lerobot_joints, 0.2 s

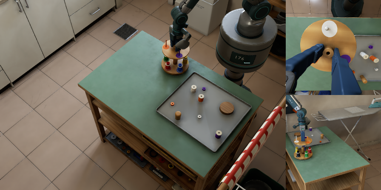R joints 58 27 117 1 37 -16, 286 -399 992, 0 1 -100, 67 74 1, 28. Torso joints 247. Base. Camera 1568 -211 2331, -55 -18 -81, -26 96 -4
{"j1.pos": 57.6, "j2.pos": 26.7, "j3.pos": 116.6, "j4.pos": 0.9, "j5.pos": 37.0, "j6.pos": -16.4, "grip.pos": 31, "t1.pos": 247.3, "forward.pos": 0.0, "left.pos": 0.0, "turn_left.pos": 0.0}

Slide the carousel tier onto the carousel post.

{"j1.pos": 57.7, "j2.pos": 27.3, "j3.pos": 117.7, "j4.pos": 0.2, "j5.pos": 35.2, "j6.pos": -14.7, "grip.pos": 21, "t1.pos": 247.3, "forward.pos": 0.0, "left.pos": 0.0, "turn_left.pos": 0.0}
